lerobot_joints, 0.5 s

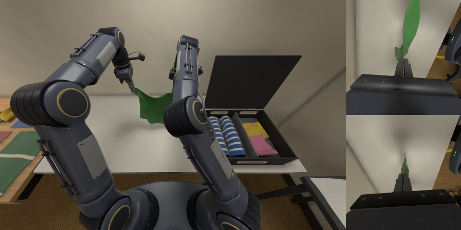R joints -53 62 -85 51 58 103 88, 548 -3 305, 0 23 -97, -100 -1 0, 2. L joints -20 31 -18 55 -6 96 -76, 536 204 330, 0 -9 -100, -99 -16 2, 2. Torso joints 495. Base. Head 0 49. Camera 52 1 686, 66 0 -75, 0 -100 0
{"right_j1.pos": -52.5, "right_j2.pos": 62.2, "right_j3.pos": -84.6, "right_j4.pos": 50.7, "right_j5.pos": 58.2, "right_j6.pos": 103.4, "right_j7.pos": 88.2, "right_grip.pos": 2, "left_j1.pos": -20.2, "left_j2.pos": 31.1, "left_j3.pos": -17.5, "left_j4.pos": 55.4, "left_j5.pos": -6.0, "left_j6.pos": 96.0, "left_j7.pos": -76.3, "left_grip.pos": 2, "t1.pos": 495.2, "forward.pos": 0.0, "left.pos": 0.0, "turn_left.pos": 0.0, "pan.pos": 0.1, "tilt.pos": 48.7}

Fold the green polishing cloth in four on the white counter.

{"right_j1.pos": -49.8, "right_j2.pos": 62.9, "right_j3.pos": -85.4, "right_j4.pos": 43.6, "right_j5.pos": 55.3, "right_j6.pos": 106.9, "right_j7.pos": 90.0, "right_grip.pos": 0, "left_j1.pos": -18.3, "left_j2.pos": 34.4, "left_j3.pos": -15.4, "left_j4.pos": 52.4, "left_j5.pos": -6.2, "left_j6.pos": 95.3, "left_j7.pos": -84.5, "left_grip.pos": 0, "t1.pos": 495.2, "forward.pos": 0.0, "left.pos": -0.1, "turn_left.pos": 0.0, "pan.pos": -0.1, "tilt.pos": 48.7}
